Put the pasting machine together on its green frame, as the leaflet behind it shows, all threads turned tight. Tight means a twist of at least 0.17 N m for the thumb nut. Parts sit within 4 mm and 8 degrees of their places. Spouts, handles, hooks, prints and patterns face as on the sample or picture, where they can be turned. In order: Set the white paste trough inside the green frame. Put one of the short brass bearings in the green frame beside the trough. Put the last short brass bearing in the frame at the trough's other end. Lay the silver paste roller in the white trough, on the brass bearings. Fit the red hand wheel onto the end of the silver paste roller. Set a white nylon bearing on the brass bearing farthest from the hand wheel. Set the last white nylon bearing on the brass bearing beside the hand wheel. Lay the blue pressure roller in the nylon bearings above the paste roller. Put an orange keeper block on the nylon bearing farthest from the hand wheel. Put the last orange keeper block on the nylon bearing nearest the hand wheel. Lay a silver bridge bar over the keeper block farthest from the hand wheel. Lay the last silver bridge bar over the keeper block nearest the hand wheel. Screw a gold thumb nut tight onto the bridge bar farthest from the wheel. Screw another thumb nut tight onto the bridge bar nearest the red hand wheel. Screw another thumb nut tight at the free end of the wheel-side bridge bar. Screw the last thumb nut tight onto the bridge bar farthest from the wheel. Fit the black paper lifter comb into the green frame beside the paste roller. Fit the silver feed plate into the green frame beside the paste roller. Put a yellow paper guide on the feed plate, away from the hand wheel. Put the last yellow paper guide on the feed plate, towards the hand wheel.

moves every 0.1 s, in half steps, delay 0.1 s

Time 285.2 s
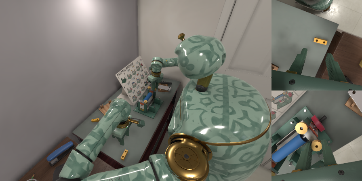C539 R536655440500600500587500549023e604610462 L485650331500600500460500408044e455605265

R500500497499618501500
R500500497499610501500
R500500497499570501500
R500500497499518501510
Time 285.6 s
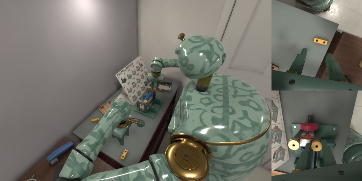C539 R536655440500600500595500469023e604613461 L485650331500600500460500408044e455605265

R500498497500454500509
R501498499500404500500
R500498500499384501500
R500498500499382501500
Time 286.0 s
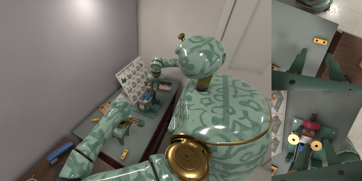C539 R536655440501600500599499511032e603612462 L485650331500600500460500408044e455605265

R500498500500380503500
R501500501501380501500
R503500500500380500500
R501498499500380500500
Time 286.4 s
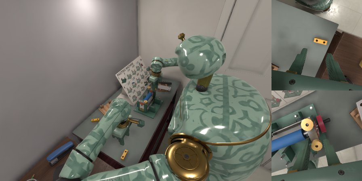C539 R536655440500600500553500585032e604609462 L485650331500600500460500408044e455605265

R500498500500382500500
R500498500500382500500
R500500500499382501500
R500500500499380501500
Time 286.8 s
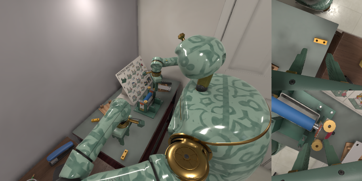C539 R536655440500600499468501595032e604607462 L485650331500600500460500408044e455605265

R501498501500380500500
R500498500501382501500
R501500499500382500500
R501500499500380500500
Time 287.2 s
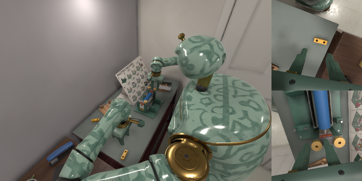C539 R536655440500600499406500535032e605606462 L485650331500600500460500408044e455605265

R500498500500380500500
R500498500500388500500
R500498500500430500500
R501500499500484500483
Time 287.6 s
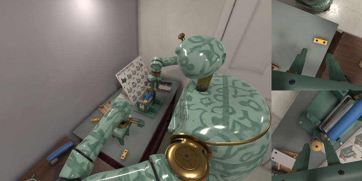C539 R536655440501600499411500454032e604605462 L485650331500600500460500408044e455605265

R501500499500546500500
R500500500500594500500
R501500499500616500500
R501500499500620500492
